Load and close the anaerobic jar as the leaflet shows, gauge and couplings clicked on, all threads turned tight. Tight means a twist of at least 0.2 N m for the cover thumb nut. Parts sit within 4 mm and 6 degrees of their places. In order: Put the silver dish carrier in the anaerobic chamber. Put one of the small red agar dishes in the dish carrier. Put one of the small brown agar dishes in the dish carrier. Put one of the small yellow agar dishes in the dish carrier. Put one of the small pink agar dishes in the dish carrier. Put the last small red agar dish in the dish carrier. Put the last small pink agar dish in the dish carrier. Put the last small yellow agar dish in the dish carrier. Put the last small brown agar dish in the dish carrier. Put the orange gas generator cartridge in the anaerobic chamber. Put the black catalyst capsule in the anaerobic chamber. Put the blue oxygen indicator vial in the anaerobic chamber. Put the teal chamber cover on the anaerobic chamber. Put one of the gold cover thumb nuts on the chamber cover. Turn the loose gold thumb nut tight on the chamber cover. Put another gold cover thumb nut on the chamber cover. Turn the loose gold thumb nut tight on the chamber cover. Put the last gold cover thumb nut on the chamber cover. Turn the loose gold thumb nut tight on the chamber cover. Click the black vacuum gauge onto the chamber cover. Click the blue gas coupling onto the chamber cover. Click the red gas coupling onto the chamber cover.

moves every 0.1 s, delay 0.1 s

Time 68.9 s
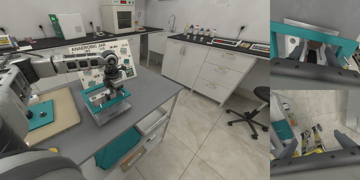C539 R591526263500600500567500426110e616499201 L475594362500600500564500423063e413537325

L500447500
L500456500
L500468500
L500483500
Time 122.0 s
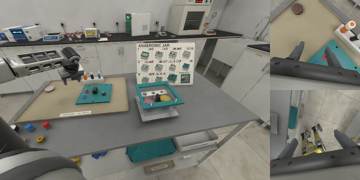C539 R591526263500600500567500426110e616499201 L402589387456584531571512570063e394534307

L439511513512485498500
L440512512507491499500
L440513512
L442515513
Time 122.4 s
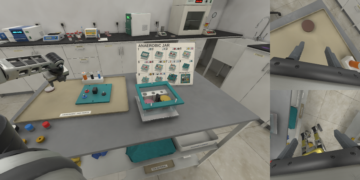C539 R591526263500600500567500426110e616499202 L375594393452581533556500583063e392534304

L446516512
L458514509e513505518
L472512507e513504517
L487506505
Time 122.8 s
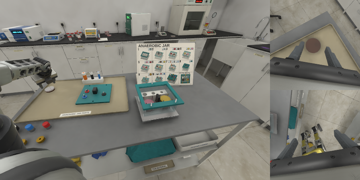C539 R591526263500600500567500426110e616499201 L356600397452581533556500583063e396536310

hold
L501500500501500500500
hold
hold
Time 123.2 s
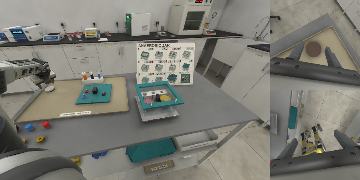C539 R591526263500600500567500426110e616499202 L352601398452581534557499582063e399537313

hold
hold
L501500501
hold
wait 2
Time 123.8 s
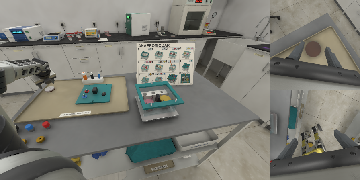C539 R591526263500600500567500426110e616499202 L352601398452581534557499582063e399537313

L500510500499500500509
L500520500
L500521500
L499515500500500501500
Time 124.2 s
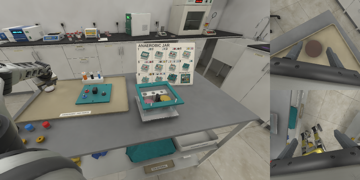C539 R591526263500600500567500426110e616499201 L352607398452581533557500582072e400538315

L500507500
hold
L500500500
hold
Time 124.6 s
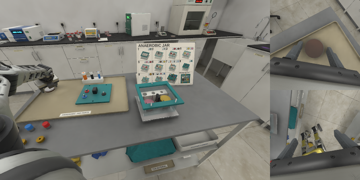C539 R591526263500600500567500426110e616499202 L352609398451581533557500582072e402540316

L500500500500500500484
hold
hold
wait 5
L499500500
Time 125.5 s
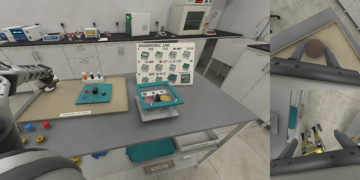C539 R591526263500600500567500426110e616499202 L352609398451581533557500582057e402540316

hold
hold
hold
L505490499500502500497
L512481498500505500500
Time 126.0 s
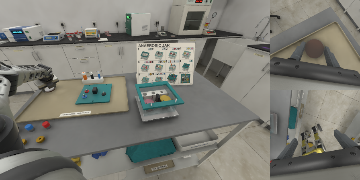C539 R591526263500600500567500426110e616499202 L352609398451581533557500582057e402540316

L526478494500509499500
L539479491500513499500
L549481489500517500500
L557483488500520500500
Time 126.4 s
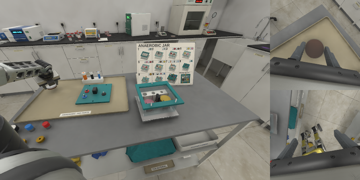C539 R591526263500600500567500426110e616499202 L360602396455581538565500576056e393535305

L562484487500522500500
L563486486499524500500
L563488486499526500500
L564489486499527500500e493500486
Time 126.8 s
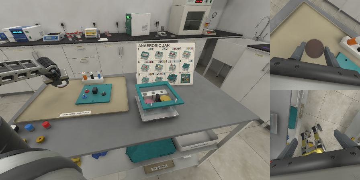C539 R591526263500600500567500426110e616499202 L388593390470581551587501549056e386533294

L565490485499527499500e496501491
L565491485499528499500e498501495
L565491485500529500500e500500499
L566492485500529500500e501501504
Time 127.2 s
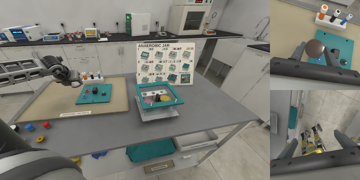C539 R591526263500600500567500426110e616499202 L416589383493581558599501511056e384533289

L566492484499529499500
L565492484499529499500
L565493483499529500500
L565493482500529500500
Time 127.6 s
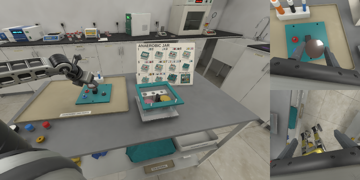C539 R591526263500600500567500426110e616499202 L441585377515581557596501473056e386533292

L564494482500528499500
L563494481500527499500
L563494481500526500500
L563495480499526500500
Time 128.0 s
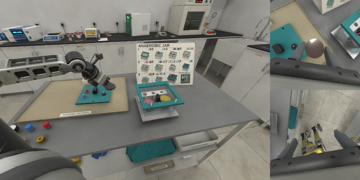C539 R591526263500600500567500426110e616499202 L472582368540581543573501431056e391533303

L563496480499525500500
L562497480500523500500e532499536
L561498480500521499500e536497534
L559500481500519499500e539498532
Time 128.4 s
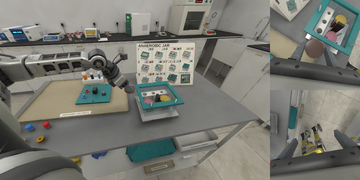C539 R591526263500600500567500426110e616499201 L500580358552582525543500410056e404534318

L548505485500515500500
L534507489500511500500
L518506494500506499500
L506503498
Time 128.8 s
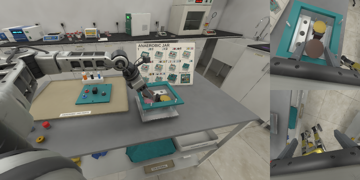C539 R591526263500600500567500426110e616499201 L521582351557581512520500402056e419534329

hold
hold
L498509500
L497518500
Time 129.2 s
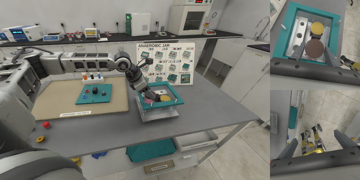C539 R591526263500600500567500426110e616499202 L522583351558581511518500402056e420534330

L497523500
L499522500
L500517500
L500512500
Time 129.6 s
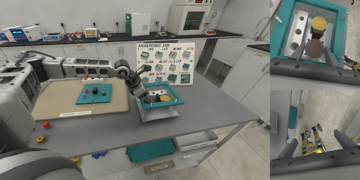C539 R591526263500600500567500426110e616499202 L521591351558581511519500402056e420537329

hold
hold
hold
L500500500500500500506
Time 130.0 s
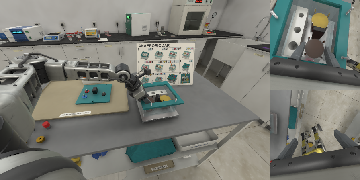C539 R591526263500600500567500426110e616499202 L521594351558581511519500402056e420538329

hold
hold
hold
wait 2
L500489500
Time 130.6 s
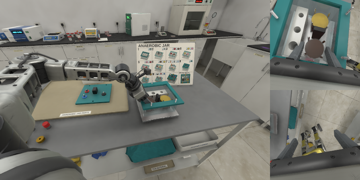C539 R591526263500600500567500426110e616499202 L521594351558581511519500402062e420538329

L500477500
L500467500
L498464501e497486499
L491471506500497500500
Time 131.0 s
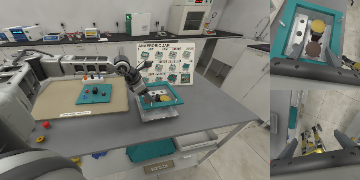C539 R591526263500600500567500426110e616499202 L521584351558581511519500402062e419536329

L481481513499494500500
L467490522498489500500
L456493530499485500500
L450495534499482500500
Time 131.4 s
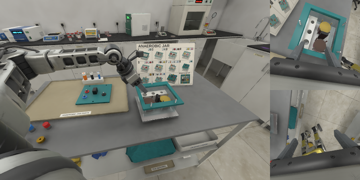C539 R591526263500600500567500426110e616499201 L511577358556581517531499405062e413533326

L448498535498480500500
L447500535497478500500
L446501535497477501500
L446502534497477501500
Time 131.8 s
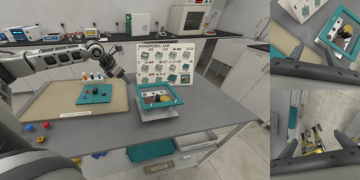C539 R592526263500600500567500426110e616499201 L488576374549582531558496419062e402533317

L446502534497476501500
L446503534497475502500
L446503534497475502500
L446504533497476502500
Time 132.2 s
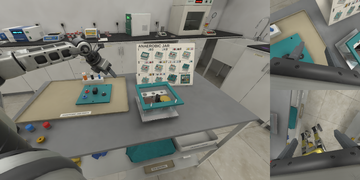C539 R592526263500600500567500426110e616499201 L464577389534585542584494445062e398533312

L445505532498476502500
L445505532498477503500
L446505532497478503500
Re499500500 L447506532497478503500e512497513
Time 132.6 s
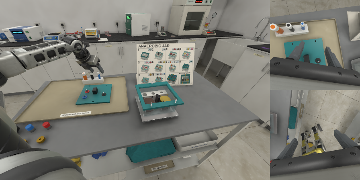C539 R591526263500600500567500426110e616499201 L440579403515587547597495478062e398533313

L447507532497479503500
L448507531498482503500
L451510528498484503500
L462510523499488502500
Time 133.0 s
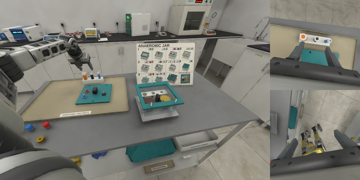C539 R591526263500600500567500426110e616499201 L420581415500589545600498505062e406532320

L476510516500492502500
L488506508
hold
L500500501500500500500
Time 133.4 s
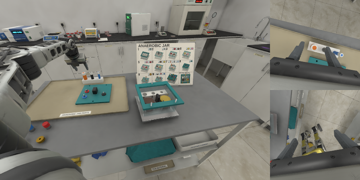C539 R591526263500600500567500426110e616499201 L408585422492590543598500518062e414534326

hold
hold
hold
hold
L502512499500500500476
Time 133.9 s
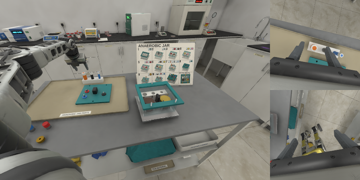C539 R591526263500600500567500426110e616499201 L408585423492590543598500518062e415534327

L502524499
L501525500
L501519500
L501510499
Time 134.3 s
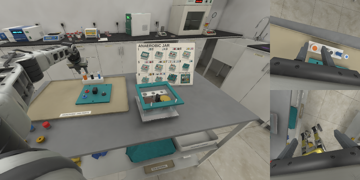C539 R591526263500600500567500426110e616499201 L409593422492590543598500518038e415537327

hold
L499500500
hold
hold
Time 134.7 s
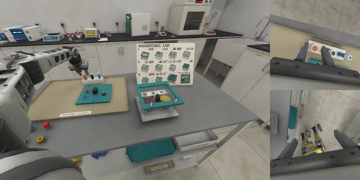C539 R591526263500600500567500426110e616499201 L409595422492590543598500518038e415538327

L500500500500500500483
hold
hold
hold
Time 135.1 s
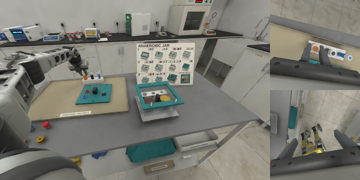C539 R591526263500600500567500426110e616499201 L409595422492590543598500518024e415538327

L500500500500500500497
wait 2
L500488500500500500496
L500475500
L500464500
L500459500
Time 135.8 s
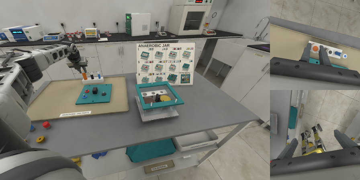C539 R591526263500600500567500426110e616499201 L409588422492590543598500518024e414536326

L501459500
L503463499
L514472493
L528481486
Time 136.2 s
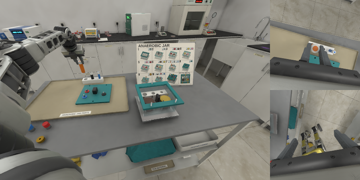C539 R591526263500600500567500426110e616499201 L410571422492590543598500518024e414530326

L541487479
L551489475499500500500
L555492473e494495494
L556494473
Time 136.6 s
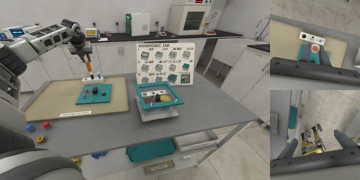C539 R591526263500600500567500426110e616499201 L429565412491590543598500518024e408529322

L556495472
L557496472
L557497472
L557498473
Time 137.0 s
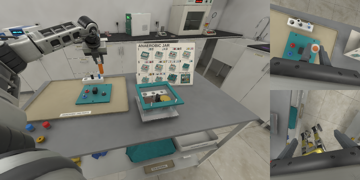C539 R591526263500600500567500426110e616499201 L450563401492590543598500518024e409527323

L556499473
L556500472e524492514
L556501472
L556500473
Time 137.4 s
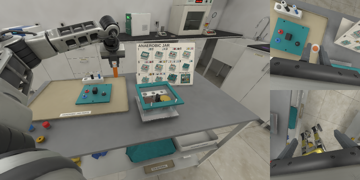C539 R592526263500600500567500426110e616499201 L477563387492590543598500518024e418525328

L555502472
L555504472
L554506473
L550508475e541496509
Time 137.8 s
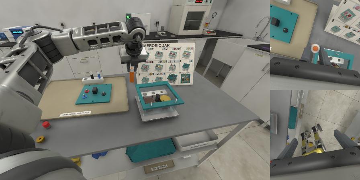C539 R591526263500600500567500426110e616499201 L501564375492590543598500518024e433523334

L538511480e534499506
L525512487e521501503
L512509494
hold
